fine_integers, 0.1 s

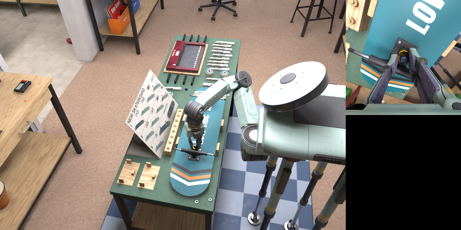R 510 -16 128, 0 0 -100, -89 -46 0, 23. Base. Camera 311 914 1346, 21 -66 -72, -97 -24 -7
50977,-1644,12781,-26795,16365,-66,2276,0,0,0

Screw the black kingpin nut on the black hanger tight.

50882,-1612,12981,-29949,9394,-57,3180,-3,-3,-2
